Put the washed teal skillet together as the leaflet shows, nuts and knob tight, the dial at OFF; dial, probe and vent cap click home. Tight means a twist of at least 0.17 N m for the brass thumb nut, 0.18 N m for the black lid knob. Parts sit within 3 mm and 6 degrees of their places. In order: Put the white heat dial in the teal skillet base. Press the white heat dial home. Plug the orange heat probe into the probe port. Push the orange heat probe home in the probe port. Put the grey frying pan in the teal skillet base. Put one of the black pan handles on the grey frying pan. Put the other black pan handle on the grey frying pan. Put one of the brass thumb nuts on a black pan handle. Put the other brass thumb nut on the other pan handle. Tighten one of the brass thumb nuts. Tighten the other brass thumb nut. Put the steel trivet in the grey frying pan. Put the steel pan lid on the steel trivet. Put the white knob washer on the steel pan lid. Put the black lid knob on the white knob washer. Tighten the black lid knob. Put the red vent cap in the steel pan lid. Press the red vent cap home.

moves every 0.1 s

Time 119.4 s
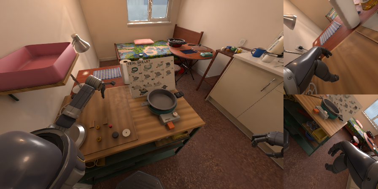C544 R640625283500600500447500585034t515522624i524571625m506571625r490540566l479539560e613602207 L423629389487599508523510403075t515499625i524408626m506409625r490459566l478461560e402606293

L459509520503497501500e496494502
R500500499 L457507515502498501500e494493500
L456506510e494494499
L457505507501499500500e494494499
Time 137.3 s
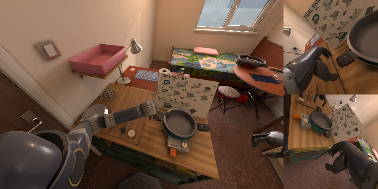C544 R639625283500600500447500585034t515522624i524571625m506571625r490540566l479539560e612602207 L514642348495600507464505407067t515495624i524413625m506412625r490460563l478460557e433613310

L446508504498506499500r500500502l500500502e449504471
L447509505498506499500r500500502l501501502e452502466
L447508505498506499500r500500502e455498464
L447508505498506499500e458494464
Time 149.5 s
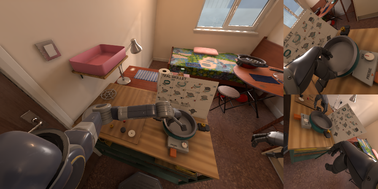C544 R639625283500600500447500585034t515522624i524571625m506571625r490540566l479539560e612602207 L545639328501600501418501443052t515487624i524420625m506420625r490460566l478460559e445603319

L442506501499509500500l500501501e441505483
L443505501500509501500
L443505502500509501500
L443506502499509500500
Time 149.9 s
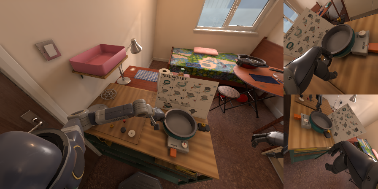C544 R640625283500600500447500585034t515522624i524571625m506571625r490540566l479539560e612602207 L524641329501600501412501453052t515487624i524420625m506420625r490460566l478461560e420605310

L443506502499509500500e449490469
L443505503500509501500e453485469
L443505503500508501500e458484466
L443505502500508501500
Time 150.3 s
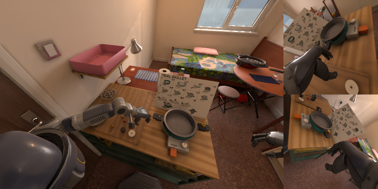C544 R640625283500600500447500585034t515522624i524571625m506571625r490540566l479539560e613602207 L496644331501600501406501466052t515487624i524420625m506420625r490460566l478461560e399601295

L443505502500509500500
L443505502499509500500
L443505503499509501500
L444506502500509501500
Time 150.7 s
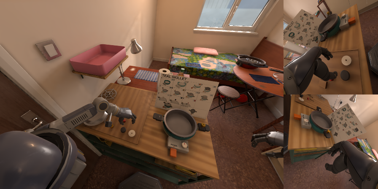C544 R640625283500600500447500585034t515522624i524571625m506571625r490540566l479539560e613602208 L475646332501600500403501477052t515487624i524420625m506420625r490460566l478461560e387596279

L444506502500509500500
L445505502500509500500e492493480
L448506502500509501500e494493486
L463510501500507501500e498498493
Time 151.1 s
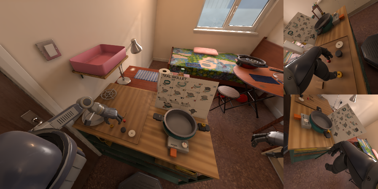C544 R640625283500600500447500585034t515522624i524571625m506571625r490540566l479539560e613602208 L448649334501600500400501491052t515487624i524420625m506420625r490460566l478461560e383593269

L481514500e501503497
L493511500
hold
L500500499
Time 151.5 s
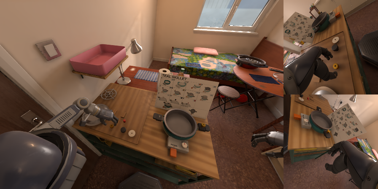C544 R640625283500600500447500585034t515522624i524571625m506571625r490540566l479539560e613602208 L443653334500600500400500494052t515487624i524420625m506420625r490460566l478461560e384594268

hold
hold
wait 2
L501500499
hold
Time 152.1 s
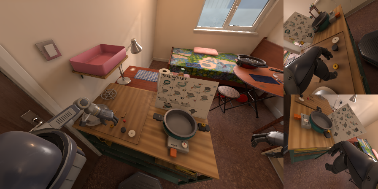C544 R640625283500600500447500585034t515522624i524571625m506571625r490540566l479539560e613602208 L443653334500600500400500494052t515487624i524420625m506420625r490460566l478461560e384594268

hold
hold
R493501506500495500500t500497500i500503500m500504500 L500505501t500495500i500505500m500505500
R485503514500489500500 L499512502500501500500
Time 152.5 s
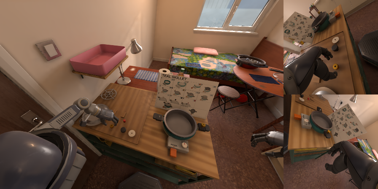C544 R640625284500600500447500585034t515522624i524571625m506571625r490540566l479539560e613602209 L444653334500600500400500494052t515487624i524420625m506420625r490460566l478461560e384595268

R476505523500482500500 L499515502t500495500i500505500m500505500
R470506529500477500500 L499514501t500496500i500505500m500505500
R467507532500475500500 L499512500t500496500i500504500m500505500
R467507532500474500500e506492536 L500509499t500496500i500504500m500505500
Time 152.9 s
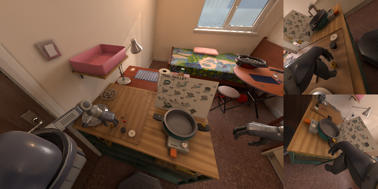C544 R627628297500600500422500562040t515519624i524574625m506575625r490540566l479539560e615601220 L443660335500600500400500495038t515480624i524428625m506428625r490460566l478461560e385598269

R467506532500474500500e505490538 L500505499t500496500i500504500m500505500
R467506532500474500500e502490541 L499502499t500496500i500504500m500505500
R467507532500475500500e498490544 L499501499t500496500i500504500m500505500
R467507532500475500500e494489546 Lt500496500i500504500m500505500
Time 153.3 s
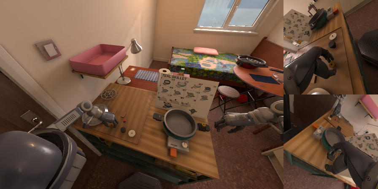C544 R615631309500600500405500531040t515519624i524574625m506575625r490540566l479539560e617596238 L443662335500600500400500495029t515476624i524432625m506433625r490460566l478461560e386598268

R467507532501475500500e491488548 Lt500496500i500504500m500505500
R469507530501476500500e488488546 Lt500496500i500504500m500505500
R478509521500483500500 Lt500496500i500504500m500506500
R487510511500490500500 Lt500501500i500504500m500501500
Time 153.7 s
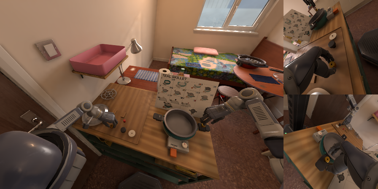C544 R602634323500600500400500496040t515519624i524574625m506575625r490540566l479539560e612591256 L444662335500600500400500495021t515473625i524436625m506438626r490460566l478461560e386598268

R495506503 Li500505500m500500499
R499502500 L501498499i500503500
L503489499500498500500t501490498m500505498l501500499
L509480500500496500500t501484497i499503499m500508498r500500497l501500497e496491502
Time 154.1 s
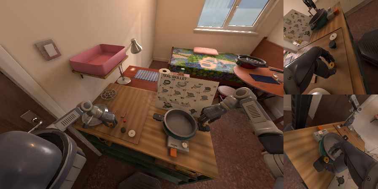C544 R599637325500600500400500490040t515519624i524574625m506575625r490540566l479539560e611592258 L444661335500600500400500495021t515475625i524440626m506439625r490460566l478461560e386598268

L525479503500488500500t501486497m500507498e497493505
L542483506500479500500t501487497i499505498m499508498r500500497e501498510
L551485507500475500500m499508497r500500497l501499497
L554485507500474500500t500486496m499509496
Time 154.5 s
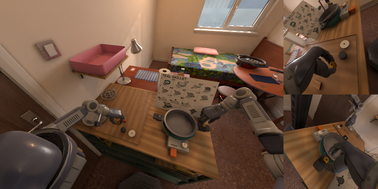C544 R599637325500600500400500490040t515519624i524574625m506575625r490540566l479539560e611592258 L459652337499600500405499468017t516472625i524439625m506440626r490460562l479461556e386596272

L554486506500473500500t500484496i499506498r500500497
L554486506500473499500t500482495i499507498m500510496r500499497l500500498
L554486507501473499500l500500498
L553486508501473500500i498507497r500499497l500500498
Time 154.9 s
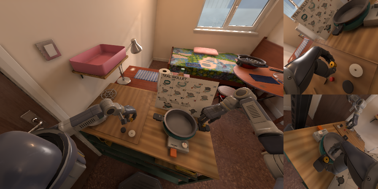C544 R599637325500600500400500490040t515519624i524574625m506575625r490540566l479539560e611592258 L480647340500600499421499438017t516472625i524440625m506440626r490460559l479460554e395603286

L552485508501472500500m499510495l500499498
L552486508501472500500
L552487508500473500500i499507498r500499499
L552487508500473500500e569499544
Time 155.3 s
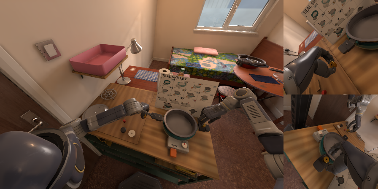C544 R599637325500600500400500490040t515519624i524574625m506575625r490540566l479539560e611592258 L506641344500600500456499410017t516472625i523440625m506441625r490459557l478459551e420611304

L552487507501473500500e571491539
L550487506501475500500r500499499l500499499e570488529
L537495503501483499500e551491515
L521504500501490499500
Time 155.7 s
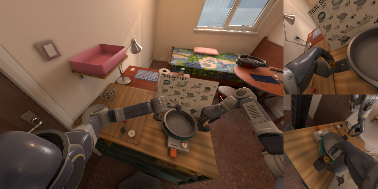C544 R599637325500600500400500490040t515519624i524574625m506575625r490540566l479539560e610592257 L526637346500600500490500401017t516472625i524440625m506441625r490458556l478458551e447607316

L507505500
L501502499500499500500
hold
hold
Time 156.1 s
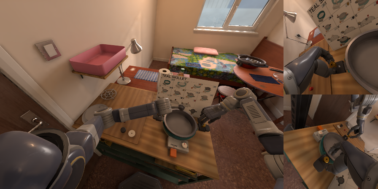C544 R599637325500600500400500490040t515519624i524574625m506575625r490540566l479539560e611592257 L528638346500600500494500400017t516472625i524440625m506440625r490458556l478458550e451607316

hold
L501500498501500502500
L504500497501500504500
L505500496501500506500
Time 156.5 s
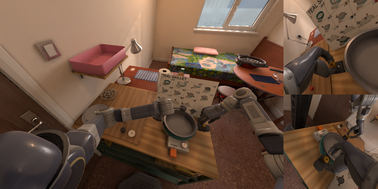C544 R599637325500600500400500490040t515519624i524574625m506575625r490540566l479539560e611592258 L529638346497600501494501400017t516472625i524440625m506440625r490458556l478458550e453607317

L504501497501500505500
L502504498501501503500
L500505498501500502500
L500505498501500502500
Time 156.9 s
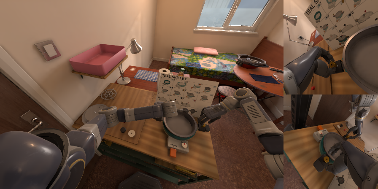C544 R599637325500600500400500490040t515519624i524574625m506575625r490540566l479539560e611592258 L530640345491600503494502400017t516472625i524440625m506441625r490458556l478458550e456606317

L500505498
L500505499
L499505499
L499505499
